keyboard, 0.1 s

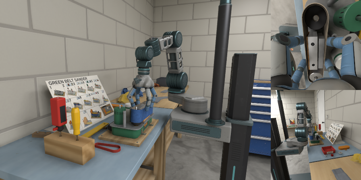R 37 227 877, -3 100 -2, -40 0 92, 76, tips 0 -49 157, 45 0 155, 0 47 157, -49 0 158. Base. Camera 370, 0 17 99, 100 -1 0

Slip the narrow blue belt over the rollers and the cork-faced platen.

> r4 x15
